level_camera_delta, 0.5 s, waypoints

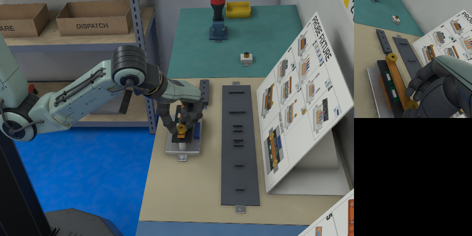R -44 680 835, 0 100 0, 82 0 57, 24, tips 16 32 149, 30 74 150, 8 76 150, -13 49 79. Camera 771, -5 62 78, 100 8 0

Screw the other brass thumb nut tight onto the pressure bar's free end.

R491500486500499500496t503504499i500502501m500500500r500500500
